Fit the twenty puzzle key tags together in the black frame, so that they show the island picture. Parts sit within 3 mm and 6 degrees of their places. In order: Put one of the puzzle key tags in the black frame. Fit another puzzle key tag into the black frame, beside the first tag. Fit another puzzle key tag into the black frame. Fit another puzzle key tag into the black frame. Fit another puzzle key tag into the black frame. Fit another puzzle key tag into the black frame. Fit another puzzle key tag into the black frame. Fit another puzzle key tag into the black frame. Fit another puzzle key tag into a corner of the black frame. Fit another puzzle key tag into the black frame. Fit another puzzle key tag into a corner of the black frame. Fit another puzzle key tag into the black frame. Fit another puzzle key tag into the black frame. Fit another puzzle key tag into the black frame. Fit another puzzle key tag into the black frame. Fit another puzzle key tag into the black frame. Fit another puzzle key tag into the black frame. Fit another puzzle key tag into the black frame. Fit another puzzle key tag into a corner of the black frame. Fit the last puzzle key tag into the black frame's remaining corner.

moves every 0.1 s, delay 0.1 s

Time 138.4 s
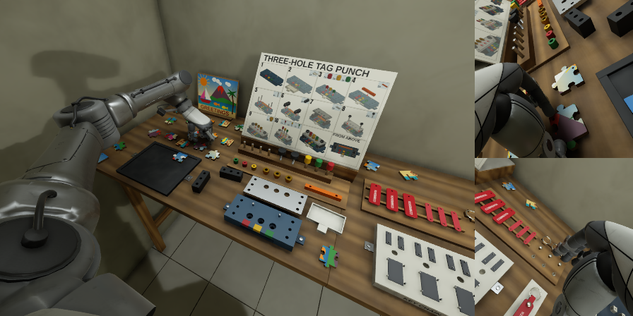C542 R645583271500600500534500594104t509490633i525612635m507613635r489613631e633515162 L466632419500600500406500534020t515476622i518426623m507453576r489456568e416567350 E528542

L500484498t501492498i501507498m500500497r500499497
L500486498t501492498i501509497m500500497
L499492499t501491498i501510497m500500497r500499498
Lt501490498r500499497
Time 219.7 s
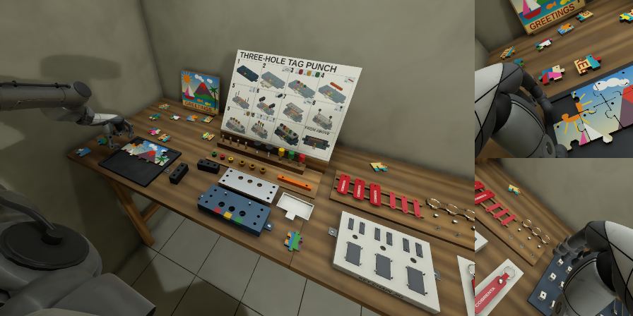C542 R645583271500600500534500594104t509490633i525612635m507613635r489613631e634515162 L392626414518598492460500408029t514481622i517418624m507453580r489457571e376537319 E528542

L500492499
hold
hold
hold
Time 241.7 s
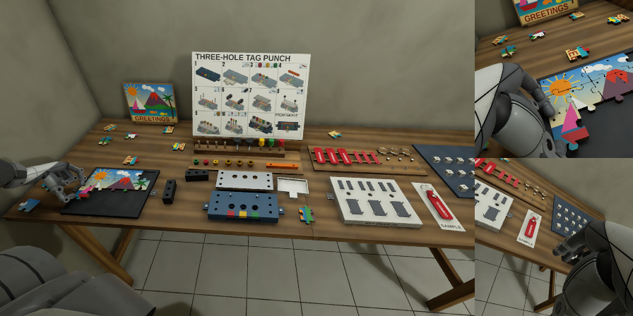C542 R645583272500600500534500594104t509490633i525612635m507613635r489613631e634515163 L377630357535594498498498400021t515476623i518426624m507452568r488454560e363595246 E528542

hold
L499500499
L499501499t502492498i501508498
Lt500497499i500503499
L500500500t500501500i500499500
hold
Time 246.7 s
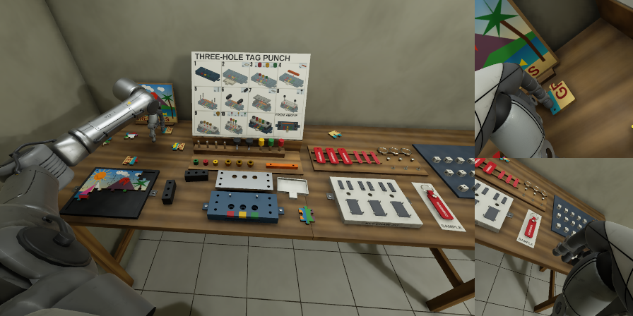C542 R645583271500600500534500594104t509490633i525612635m507613635r489613631e633515162 L419629431499599486494486401050t511494634i516403635m507453580r489456571e390583329 E528542

L497498488
L498495495
L500489499i501502500
L500483499500500500500t500499500i500502500
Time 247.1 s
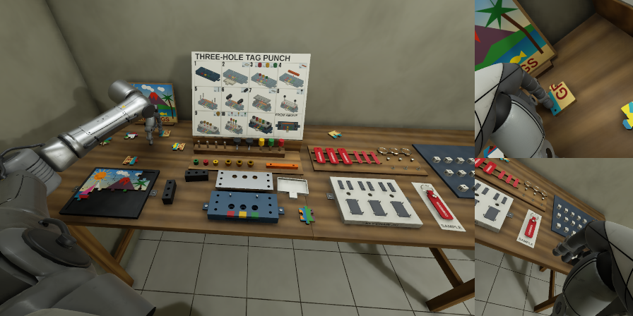C542 R645583271500600500534500594104t509490633i525612635m507613635r489613631e634515162 L418628427499599486494486401050t511494634i516403635m507453580r489456571e386583326 E528542

L500480499t501496497i500505497
L500481499t502492493i500508493
L500487499t502491491i500509491
Lt501496495i500504495
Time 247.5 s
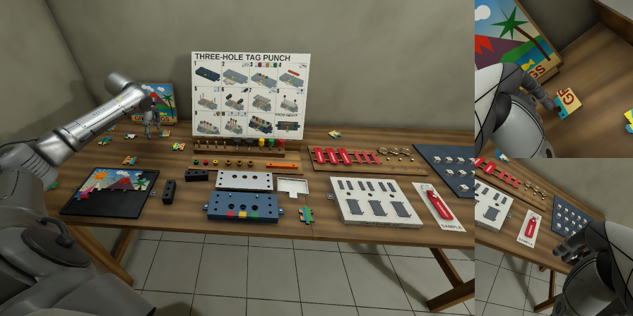C542 R645583271500600500534500594104t509490633i525612635m507613635r489613631e633515162 L418621427499599486494486401041t512489631i516410632m507453580r489456571e385579326 E528542

Lt501496495i500503495
Lt500499501i500502500
Lt500495501i500505500m500500498r500500498
L500500500501499500500t500500499i500501499m499500500r501500500
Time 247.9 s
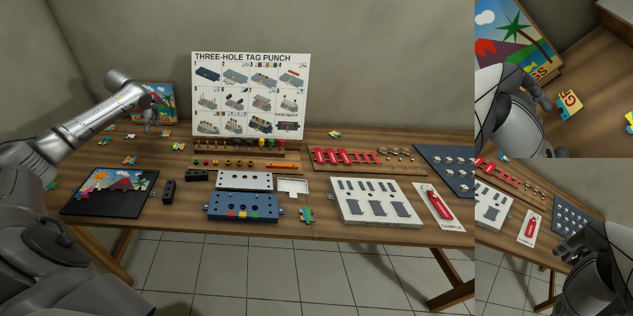C542 R645583271500600500534500594104t509490633i525612635m507613635r489613631e633515162 L418620427499599486494486401032t514483624i516416625m507453580r489456571e385579326 E528542

L498503505505496500500t499500500i500500499
L497507511508493500500t500497500i501504499m500500499r500500499
L497509513509493500500t500500499i500499500m500500501r500500501
L497508511509494500500t500497499i500502499m501500500r500501500
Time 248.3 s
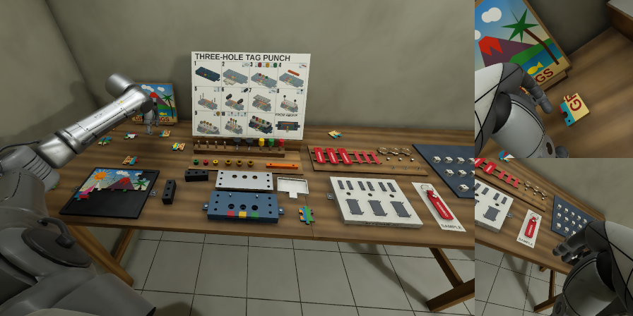C542 R645583271500600500534500594104t509490633i525612635m507613635r489613631e633515162 L418622430500600493501493400028t514481625i517420625m506453579r489456570e386581326 E528542

L498504506506496500500t500501497i499497499m500500501r500500501
Lt500501498
L500499499
Lt500501500i500499500
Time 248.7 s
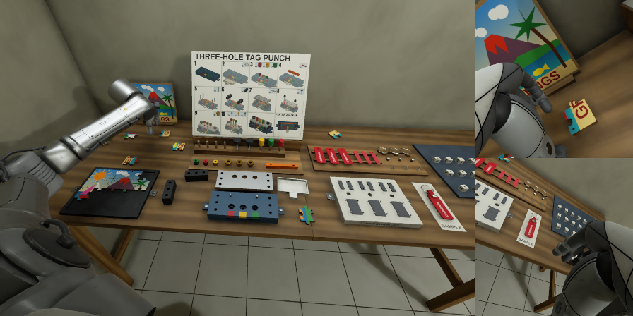C542 R645583271500600500534500594104t509490633i525612635m507613635r489613631e633515162 L417624433500600500505500400030t514481622i516417624m507453580r489456571e387585325 E528542

L501501500
L505508507
L509515514
L508517513
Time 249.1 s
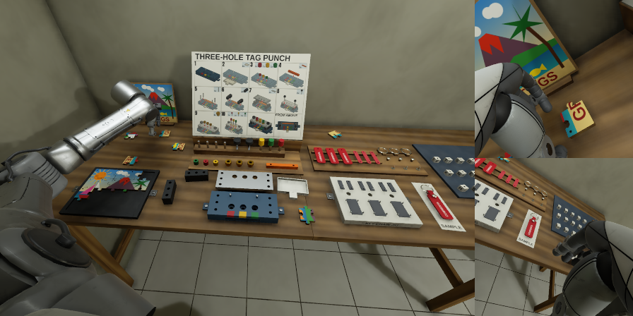C542 R645583271500600500534500594104t509490633i525612635m507613635r489613631e634515163 L418627435500600500505500400030t514482622i516417624m507453580r489456571e388586326 E528542

L505516507
L502510501
L500506499
hold
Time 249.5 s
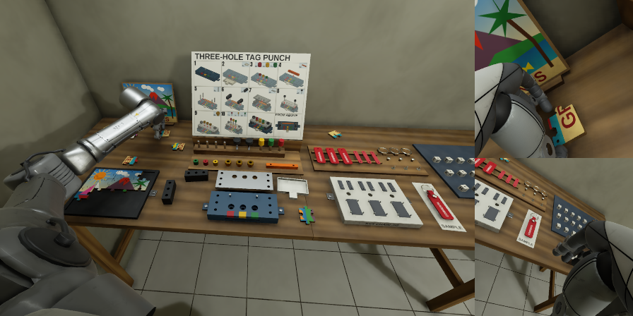C542 R645583271500600500534500594104t509490633i525612635m507613635r489613631e633515162 L420633438500600500505500400030t514482622i516417624m507453580r489456571e393589329 E528542

L500501499
hold
Lt500497500i500504500
Lt501495500i501505500
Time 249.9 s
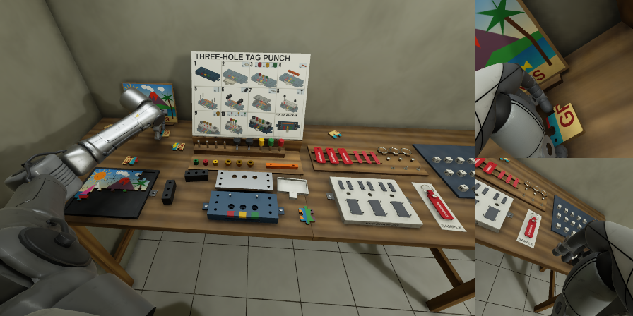C542 R645583271500600500534500594104t509490633i525612635m507613635r489613631e633515162 L420633438500600500505500400030t514482622i516417624m507453580r489456571e393590329 E528542

hold
Li501505500
Li500505500
Li500505500
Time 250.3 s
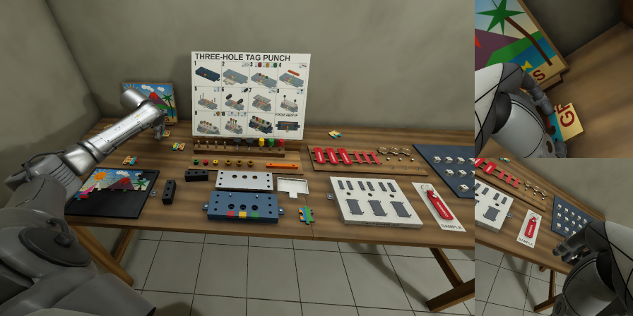C542 R645583271500600500534500594104t509490633i525612635m507613635r489613631e633515162 L420633438500600500505500400023t515477622i517423624m507453580r489456571e393590329 E528542

Lt500498499i500502499
Lt501494499i501504498m500500498r500500498
L500497499t500494499m500500497r500500497
L500494499t500494499i500504499m500500496r500500497
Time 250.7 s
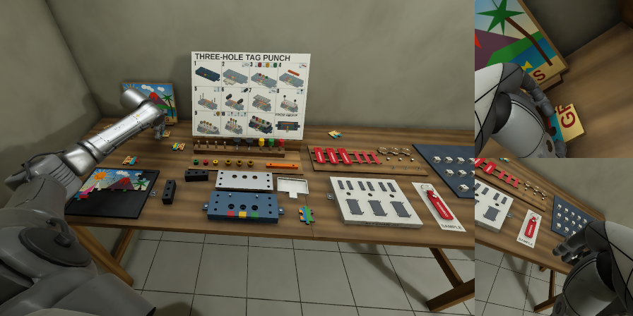C542 R645583271500600500534500594104t509490633i525612635m507613635r489613631e633515162 L420633438500600500505500400021t515476622i518426623m507453579r489456570e393590329 E528542

L499491499t500494499i500505499m500500497r500500497
L499486499t500494499i501506499m500500497r500500497
L500484499t500493499i501507498m500500497r500500497
L500485499t500492498i501509497m500500497r500499497
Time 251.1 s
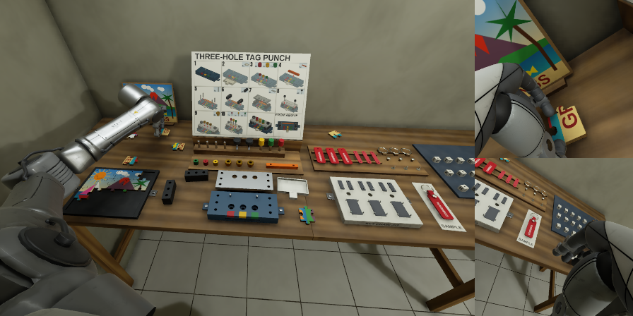C542 R645583271500600500534500594104t509490633i525612635m507613635r489613631e633515162 L420629438500600500505500400020t515475622i517426624m507453575r489456566e392588329 E528542

L500489499t500491498m500500497
L500494499t501490498i502510497m500500497r500499498
L500497499t501489498m500499497r500499498
Lt501489498r500499498
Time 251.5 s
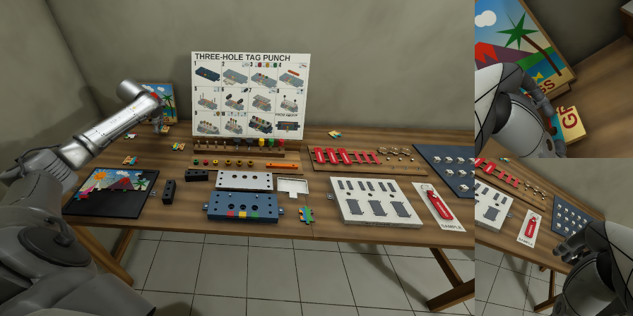C542 R645583271500600500534500594104t509490633i525612635m507613635r489613631e633515162 L420626438500600500505500400020t515475622i518426624m507453571r489455563e392586329 E528542

Lt500490497i501511496m500499498r500499498
Lt500490497
Lt500490497
L500498499t501490497
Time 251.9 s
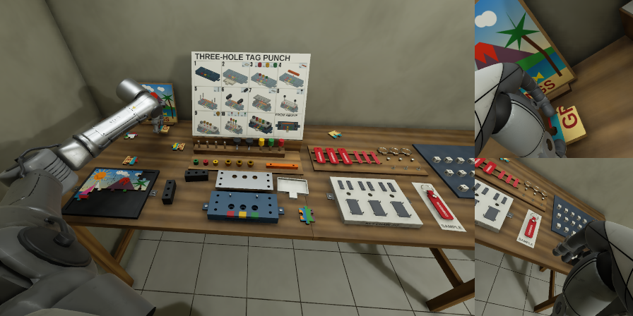C542 R645583271500600500534500594104t509490633i525612635m507613635r489613631e633515162 L420626438500600500505500400020t515475622i517426624m507452568r489454561e392586329 E528542

Lt501490497
Lt501490497
Lt501490498
Lt501490498
L498499496500501500500t500490498
L492499483500508499500t501489497
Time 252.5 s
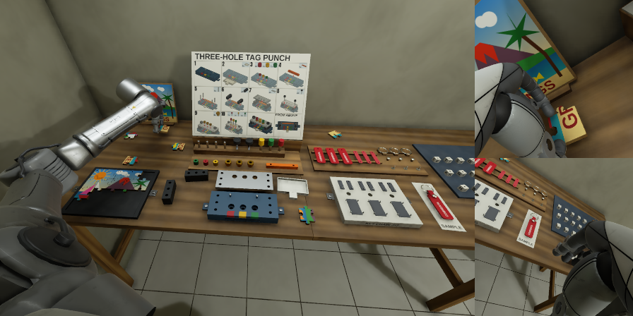C542 R645583271500600500534500594104t509490633i525612635m507613635r489613631e633515162 L420626438500600500505500400021t515475622i517426624m507452568r489454561e392586329 E528542

L485499468500516498500t501489497
L479499454500523498500t500489497
L476499448500527497500t500489497
L476499445499528497500t500489497
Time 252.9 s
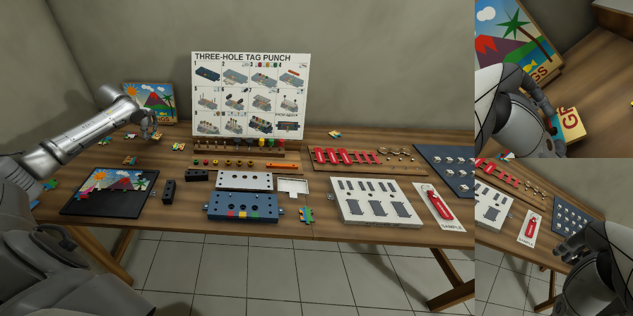C542 R645583271500600500534500594104t509490633i525612635m507613635r489613631e633515162 L414626424502600500480501402021t515475622i517426624m507452568r489454561e380583319 E528542

L476499446498528497500t500489497
L477499446498528497500t500489497
L477498446498528497500t500489498
L476498445497529497500t500489498
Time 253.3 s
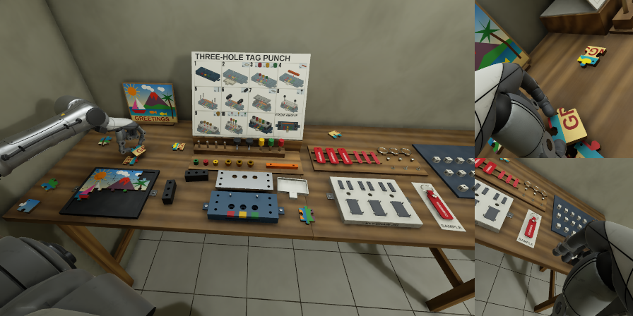C542 R645583271500600500534500594104t509490633i525612635m507613635r489613631e634515163 L404626402505600498444501417021t515475622i517426624m507452568r489454561e366573301 E528542

L476499446497529498500t500489497
L476499446497528498500t500489497
L476499446496528498500t500489497
L476499445496529498500t500490497
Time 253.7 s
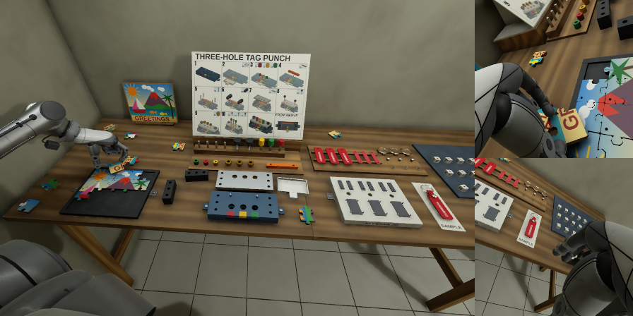C542 R645583271500600500534500594104t509490633i525612635m507613635r489613631e634515163 L394625380505600494416501446020t515475623i517426624m507452568r489454561e360573288 E528542

L477499446496529499500t500490497
L478501448496527499500t500490497
L479502452496525499500t500489497
L483505461496520500500t500489497e497495489
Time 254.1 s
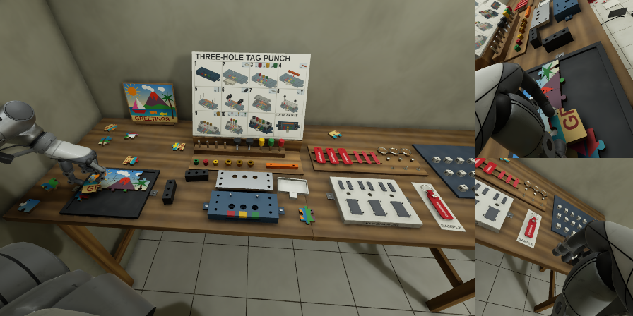C542 R645583271500600500534500594104t509490633i525612635m507613635r489613631e634515163 L385625359503599489402501482021t515475622i517426624m507452568r489454561e358574279 E528542

L488507471497515500500t500489497
L493505484498509500500t500490498
L497502494t500490498
Lt500489497
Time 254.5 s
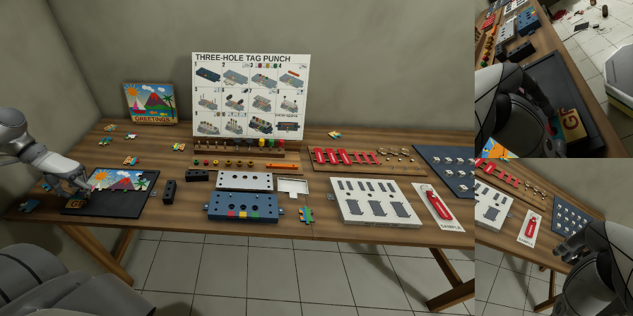C542 R645583271500600500534500594104t509490633i525612635m507613635r489613631e634515163 L380628349501599486400501500021t515475622i517426624m507452568r489454561e357574275 E528542

Lt500489497
L501499498498500500500t500489497
L501499499494500501500t500489497
L500500501489501501500t500489497
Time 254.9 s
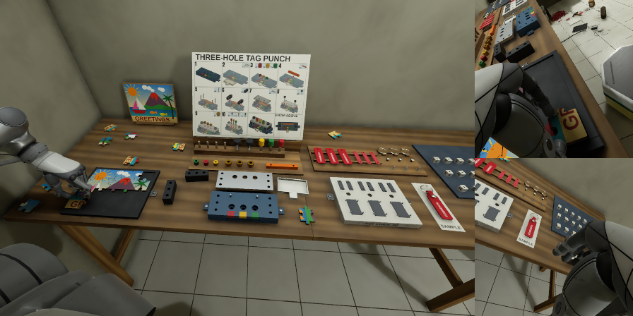C542 R645583271500600500534500594104t509490633i525612635m507613635r489613631e634515163 L380628349501599484400501501021t515475623i517426624m507452568r489454561e357574275 E528542

L500500502487501501500t500489497
L500499502488501501500t500489497
L500498500493501501500t500489497
L500498499497500501500t500489497
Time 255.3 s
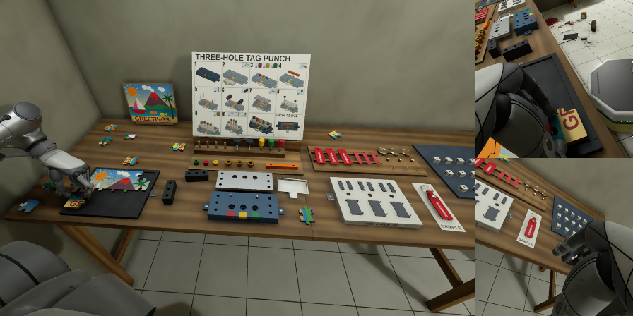C542 R645583271500600500534500594104t509490633i525612635m507613635r489613631e634515163 L380628349499594467400500502021t515475622i517426624m507452568r489454561e359571284 E528542

L500499498t500489497
Lt500489497
Lt500489497
Lt500489497
Lt500489497
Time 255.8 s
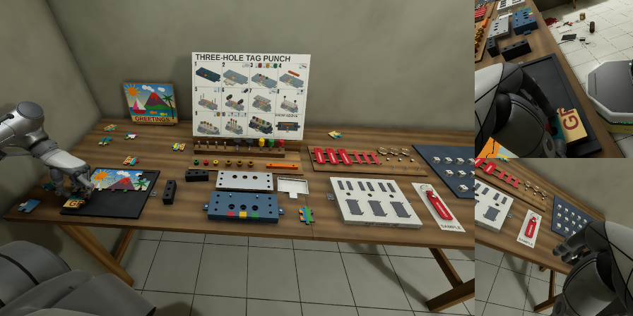C542 R645583271500600500534500594104t509490633i525612635m507613635r489613631e634515163 L380628349498594465400499502021t515475622i517426624m507452568r489454561e359570286 E528542

L500500499t500489497
Lt500489497
L500501499t500489497i502511496
L500501499t500489497
L500501499t500489497
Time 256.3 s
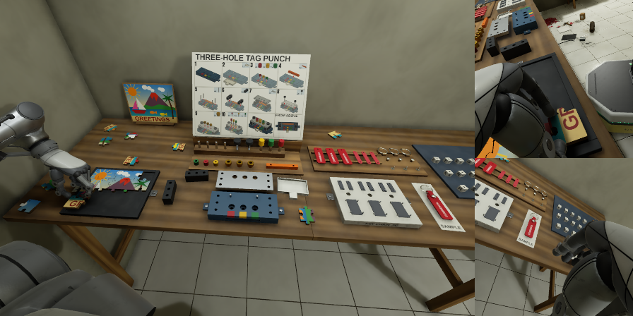C542 R645583271500600500534500594104t509490633i525612635m507613635r489613631e634515163 L380629349498594466400499502021t515475622i517426624m507452568r489454561e359571286 E528542

L500501499t500490497
L500501499t500490498
L500501499t500490498
Lt500489498
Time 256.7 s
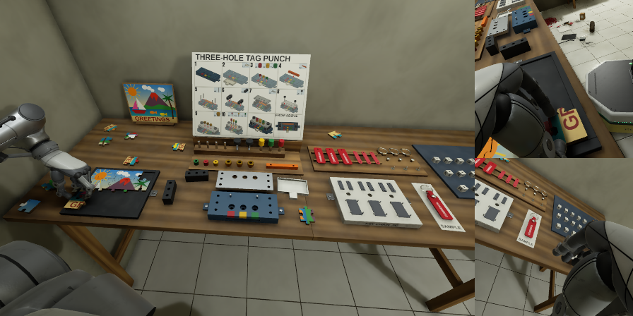C542 R645583271500600500534500594104t509490633i525612635m507613635r489613631e634515163 L380630349498594465400499502020t515475622i518426624m507452568r489454561e359571286 E528542

Lt500489497
Lt500489497
Lt500489497
L500500499t500489497
L500502499t500489497
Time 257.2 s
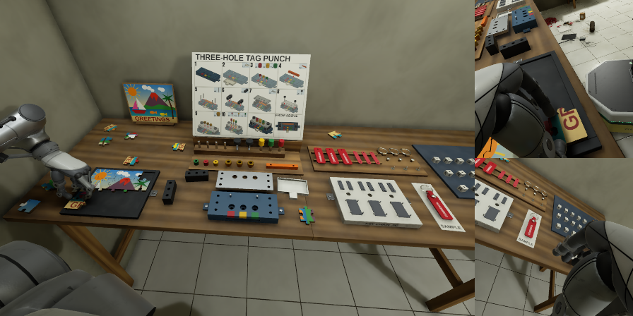C542 R645583271500600500534500594104t509490633i525612635m507613635r489613631e634515163 L380630349498594466400499502020t515475623i518426624m507452568r489454561e359571286 E528542

L500503499t500495499i501506498
Lt500500501i500501500
Lt500501500i500499500
hold
